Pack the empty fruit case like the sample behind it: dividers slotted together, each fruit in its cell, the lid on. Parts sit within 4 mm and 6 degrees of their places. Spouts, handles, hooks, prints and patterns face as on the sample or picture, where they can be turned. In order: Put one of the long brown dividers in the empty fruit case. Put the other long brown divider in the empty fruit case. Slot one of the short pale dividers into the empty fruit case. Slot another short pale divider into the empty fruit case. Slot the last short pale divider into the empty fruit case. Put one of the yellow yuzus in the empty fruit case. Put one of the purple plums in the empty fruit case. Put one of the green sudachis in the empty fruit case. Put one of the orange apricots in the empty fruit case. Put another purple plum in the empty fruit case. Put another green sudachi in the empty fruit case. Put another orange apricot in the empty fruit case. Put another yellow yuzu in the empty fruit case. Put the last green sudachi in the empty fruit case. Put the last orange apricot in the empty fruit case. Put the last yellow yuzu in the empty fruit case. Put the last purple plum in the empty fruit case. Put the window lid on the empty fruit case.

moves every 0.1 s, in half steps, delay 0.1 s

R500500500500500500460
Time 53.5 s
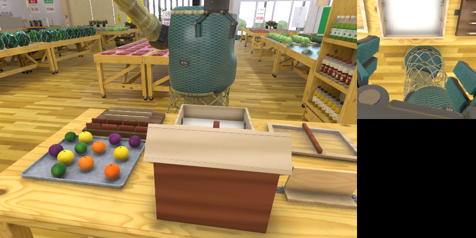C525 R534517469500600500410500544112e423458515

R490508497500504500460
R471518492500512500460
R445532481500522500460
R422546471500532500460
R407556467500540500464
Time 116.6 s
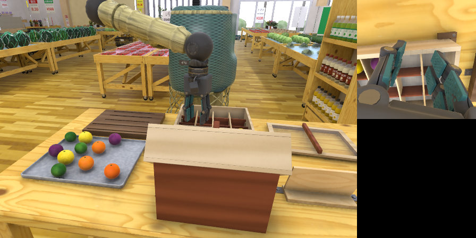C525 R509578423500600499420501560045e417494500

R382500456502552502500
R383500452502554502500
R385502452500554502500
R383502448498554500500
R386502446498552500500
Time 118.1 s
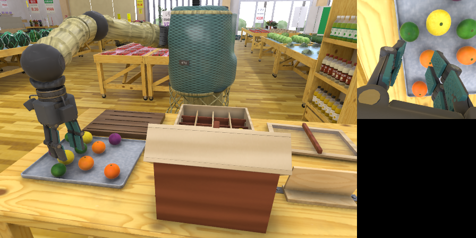C525 R421582379501600501551499586045e414510498

R491520493
hold
R502500498
hold
hold
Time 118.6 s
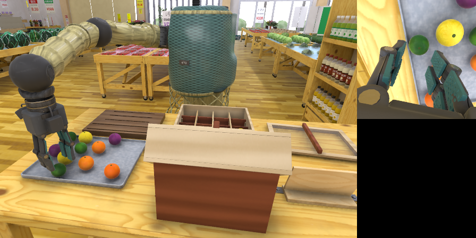C525 R417586376500600500556500583045e417515496

R502500502
R502502502
R502506500
R502510498
R502510500
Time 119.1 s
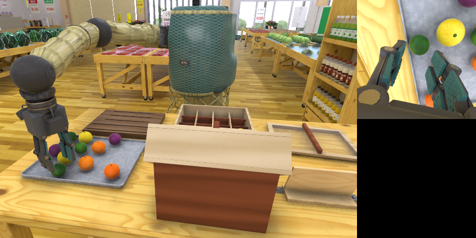C525 R417587376500600500556500583045e417516495

R502510500
R502510500
R502510500
R500510502
R500508502
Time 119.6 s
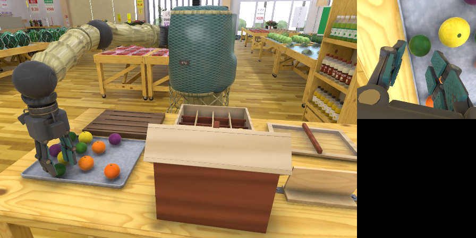C525 R418590376500600500556500583045e418517495

R500508500
R500508500
R500510500
R500510500
R502508500
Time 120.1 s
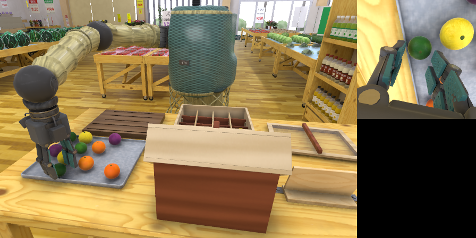C525 R417593376500600500556500583045e417519495

R502504500
hold
R500500500500500500489
hold
hold
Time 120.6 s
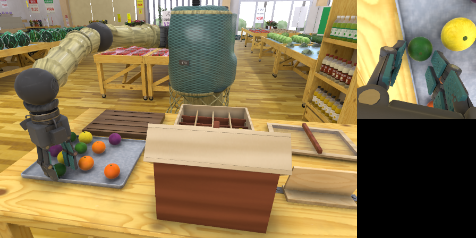C525 R417594376500600500556500583042e418519495

hold
hold
hold
R500478500
R502454502
R513424508500494500500
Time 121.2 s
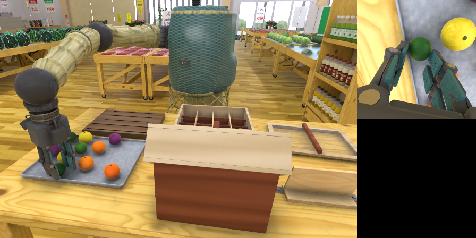C525 R418593376500600500556500583036e418518495

R530408518500484500500
R561422537500466500500
R588452556500452500500
R603478564500444500500
R609492567500440500500e473456528
